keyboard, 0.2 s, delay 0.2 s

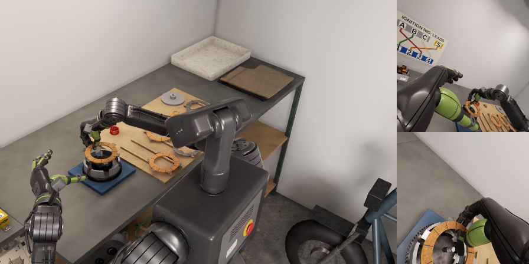R -288 998 1275, 0 100 5, -81 -3 58, 9, tips 16 35 124, 24 59 125, 7 59 125, -10 43 56, -22 42 51. L -283 803 928, 39 24 89, 87 23 -44, 96, tips 15 12 123, 21 -106 124, 4 -106 125, -13 -107 122, -28 -104 102. Base. Camera 1107, 5 58 81, 100 -9 0

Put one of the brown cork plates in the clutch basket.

R> f9 w1 x9
